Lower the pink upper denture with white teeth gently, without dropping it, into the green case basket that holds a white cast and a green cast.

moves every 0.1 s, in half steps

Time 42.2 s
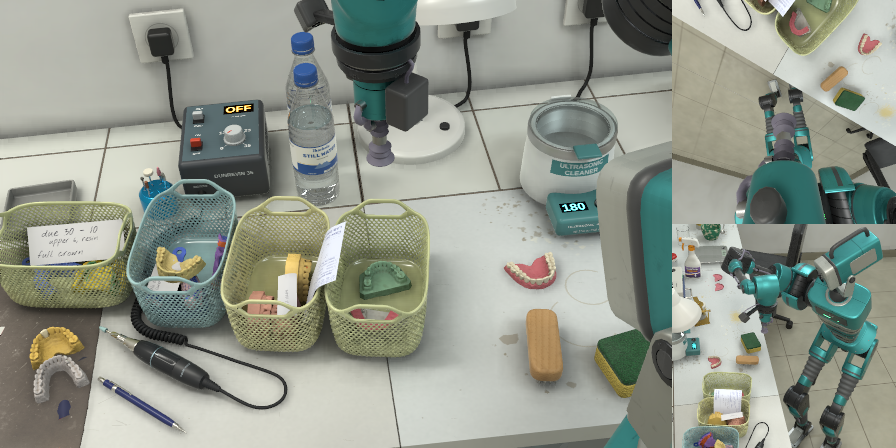C544 R503617388500600500566500575040e568591408

hold
R506506503
R517516509
R535532517
R553552527
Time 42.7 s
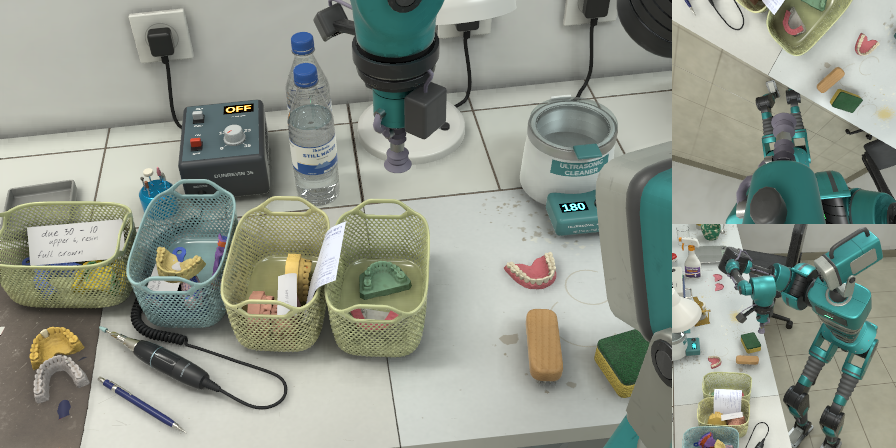C544 R509622391500600500566500575040e572594410

R565564535
R569570539
R569572539e579544520
R568574541e580544513
R566576542e578546507
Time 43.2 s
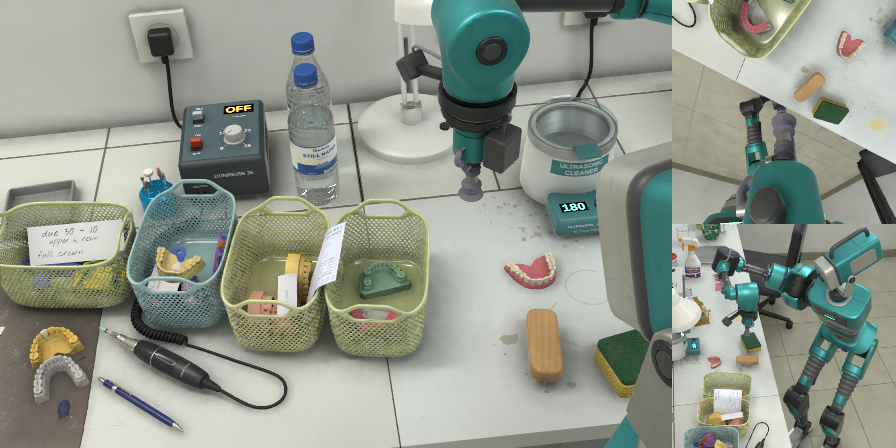C544 R528642402500600500566500575040e593606417

R563576545
R561576547
R559578549
R555578550
R551580551
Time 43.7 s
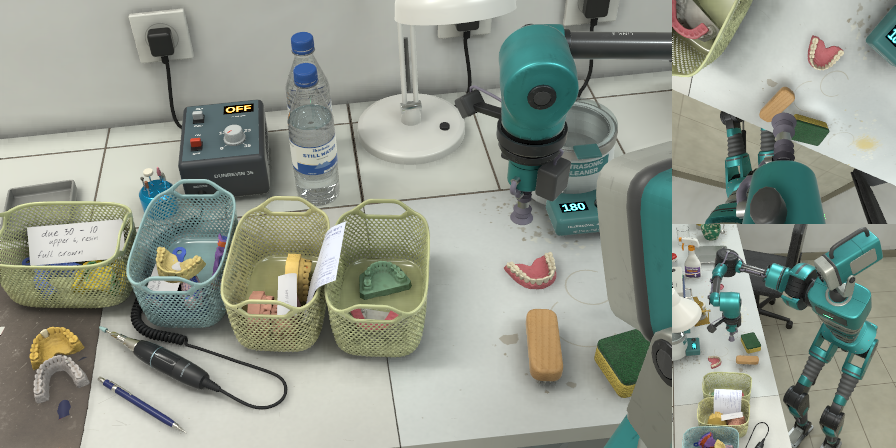C544 R544664415500600500566500575040e612620416

R545582554
R540582555
R533574554
R525564548
R516546535
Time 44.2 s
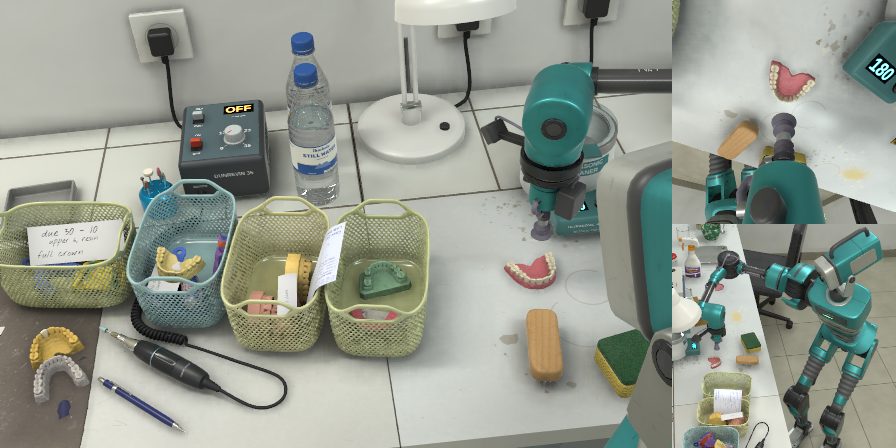C544 R553683428500600500566500575040e620627413

R509530522
R505516512
hold
hold
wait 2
R496514498
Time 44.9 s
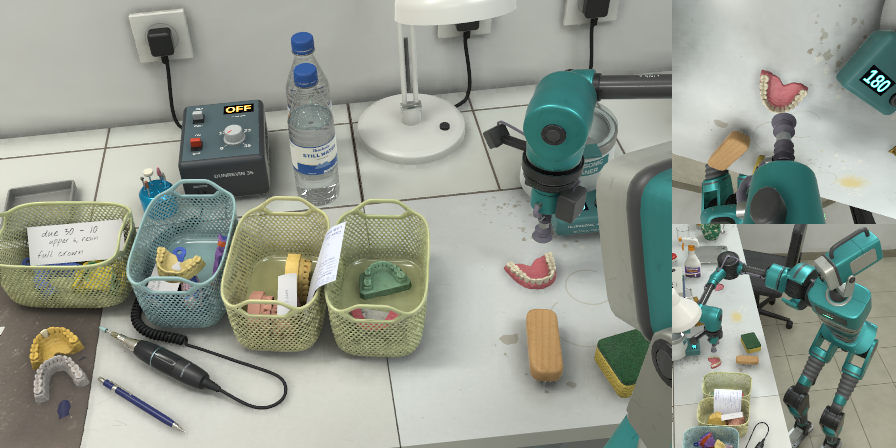C544 R554687431500600500566500575040e620628413

R493530496500500500460
R496550496e486500508
R497560497
R497552500
R500538500
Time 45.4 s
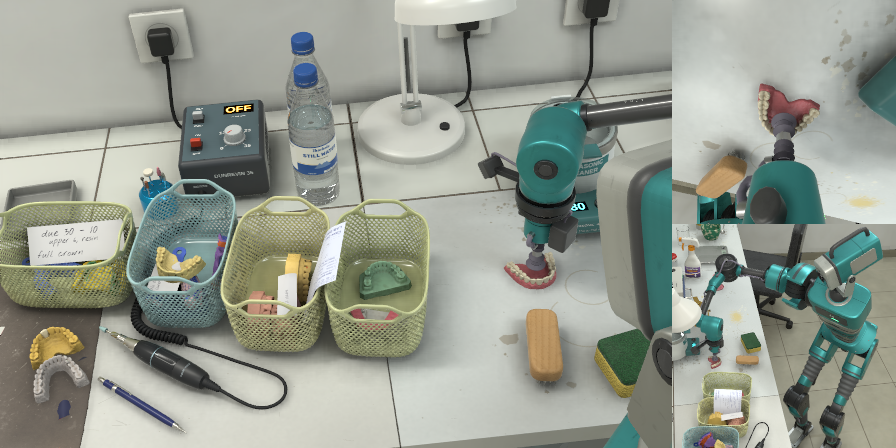C544 R553699430500600500566500575000e617629415

R500524500
R500516500
hold
hold
R500494500
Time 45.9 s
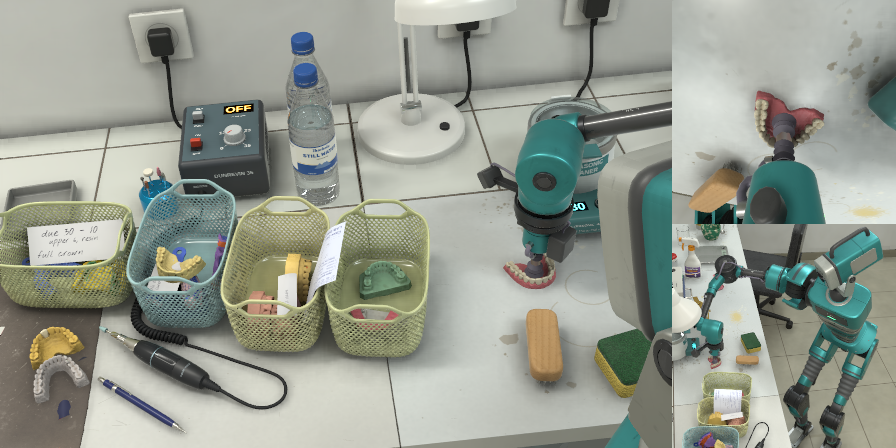C544 R553702430500600500566500575000e616630415

R499478499
R492450494501506501500
R482428489504512502500
R468420480504514502500
R453424473504514502500
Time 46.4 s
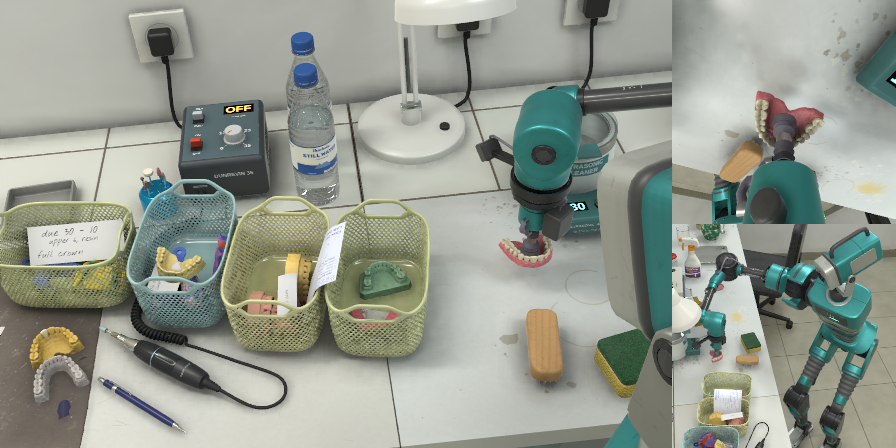C544 R549688428499600502571499570000e617627415

R435436471504514502500
R423448473504516502500
R414460479504516502500
R409472484506516503500e412464514
R406484487506516503500
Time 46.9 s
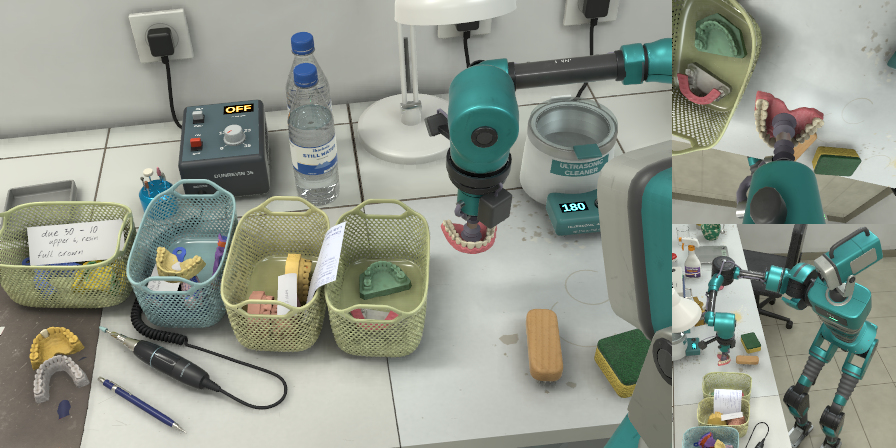C544 R528675421498600507581497559000e598620420

R408490490504514502500
R422498493503512503500
R436498496503510503500
R458500498504506502500
R475500499
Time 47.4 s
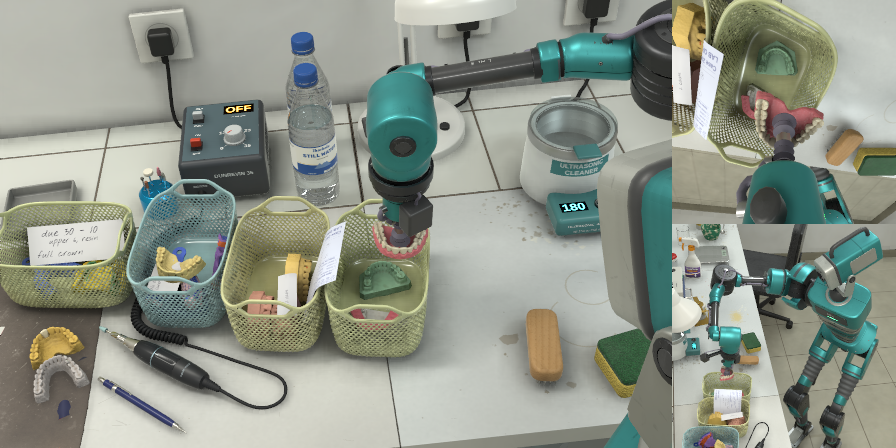C544 R508674420498599510587497550000e578618420

R489500500
hold
hold
hold
R498508507
R494522514
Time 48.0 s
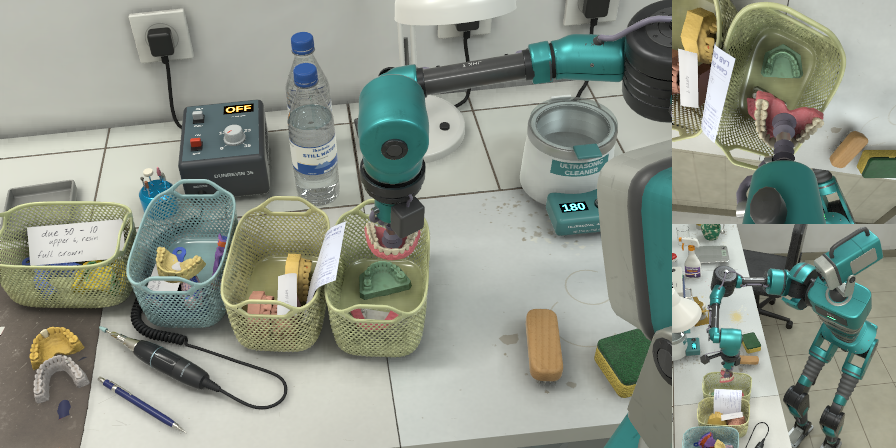C544 R506674420498599511587497549000e576618419

R491542522
R488556531
R488562531
R491562525e483528499
R494550517e487516498
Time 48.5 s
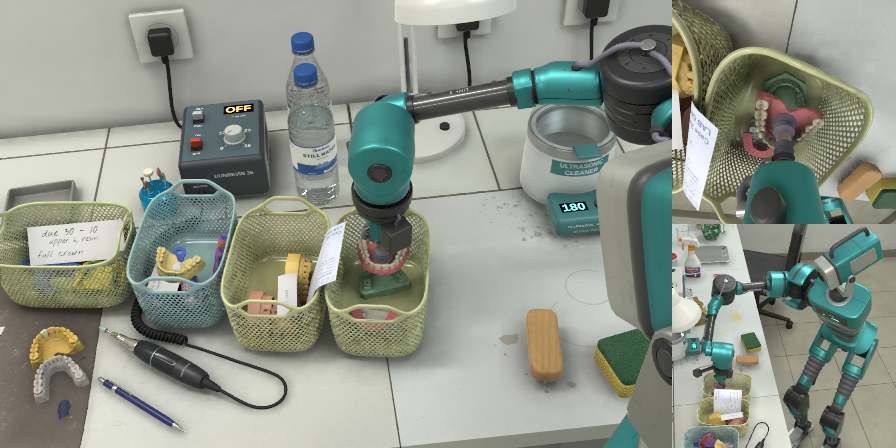C544 R504687427498599510587497550000e572625419

R498536510
R500522506
R500516503
R499510501
R500508500
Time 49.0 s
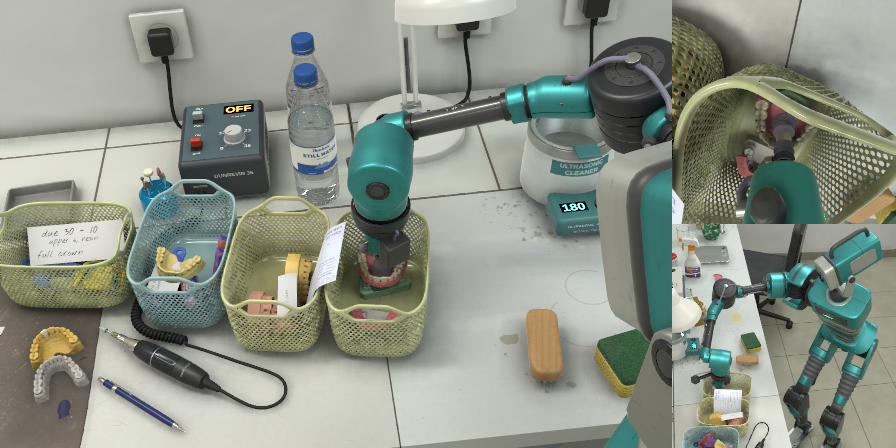C544 R503695429498599511587497550000e570628419

R500506500
hold
hold
R500504500500502500530
hold
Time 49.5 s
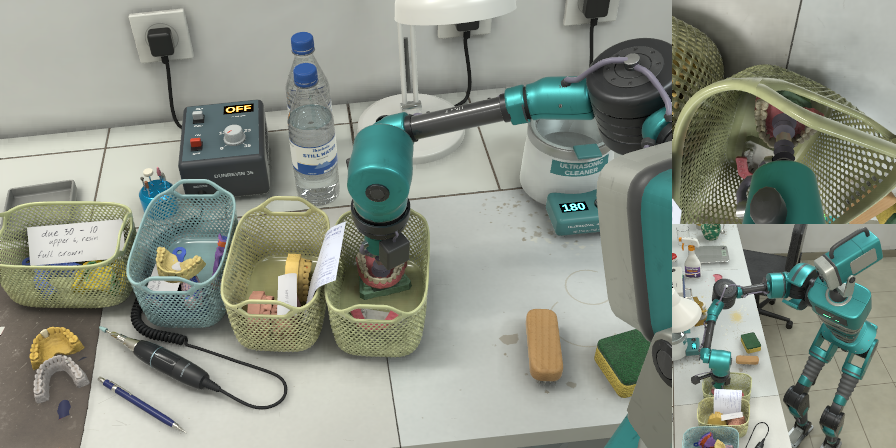C544 R503696429498599511587497549000e570628419

hold
hold
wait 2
R500500500
R501494499
R500484497
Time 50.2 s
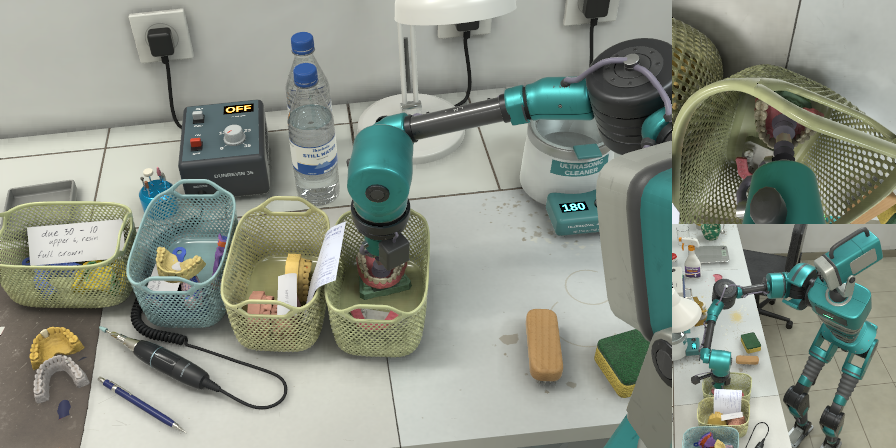C544 R503696429498599511587497549040e570628419

R500468494
R503452489
R508436479
R515426469
R524426458
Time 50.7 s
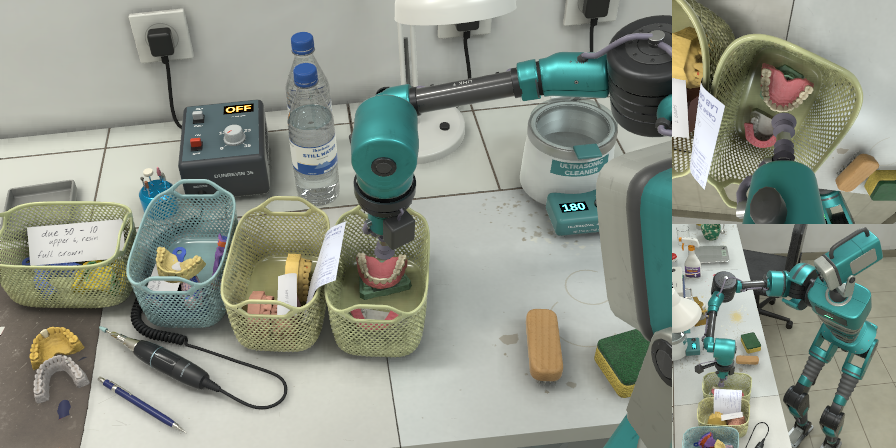C544 R505681424498599511587497549040e574621419

R531432452
R534446455
R532462464
R525476477
R515488486e511486498
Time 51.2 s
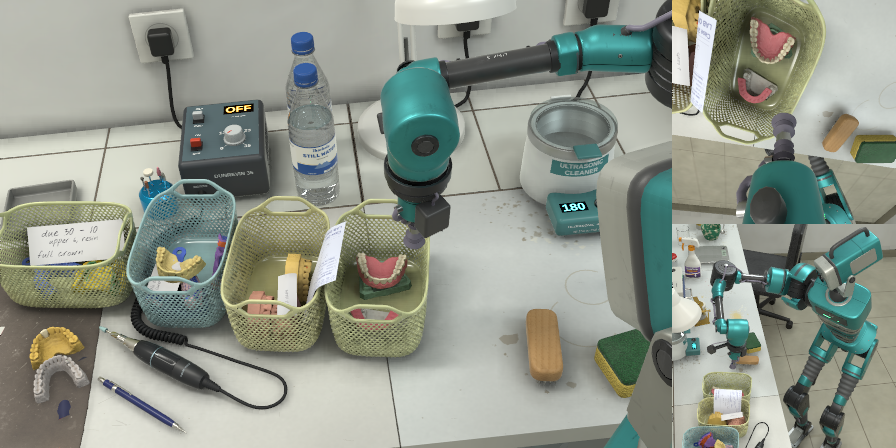C544 R513668413497599511587497549040e583615420

R507494493e503488497
Re500500500
hold
hold
hold
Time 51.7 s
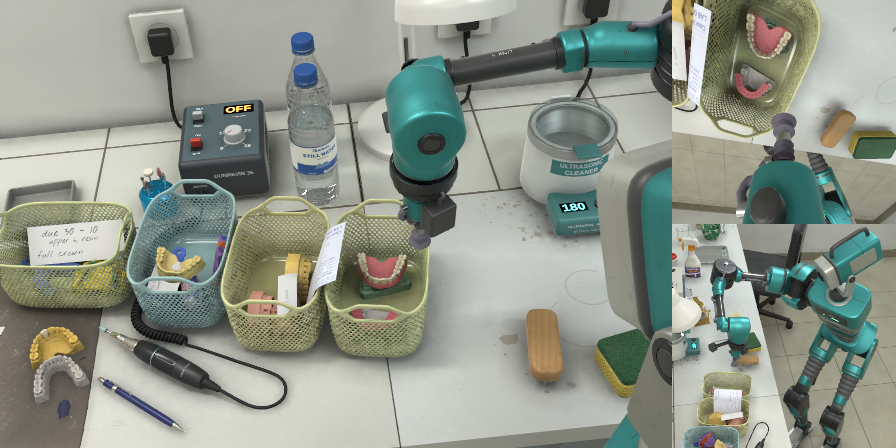C544 R514667413498599511587496549040e584614419

hold
hold
hold
hold
hold
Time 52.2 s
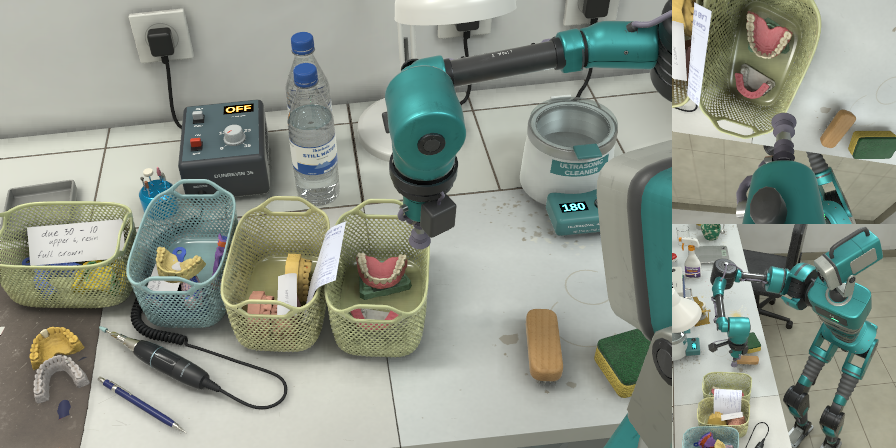C544 R514668413498599511587496549040e584614419

hold
hold
hold
hold
hold
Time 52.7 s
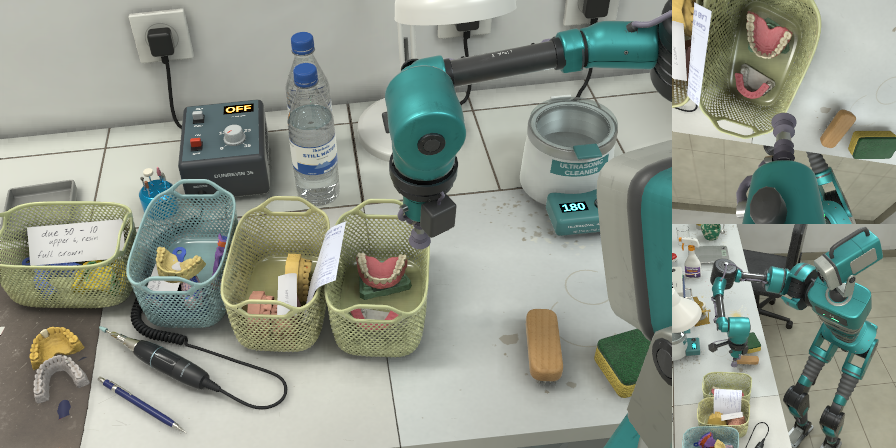C544 R514668413498599511587496549040e584614419

done
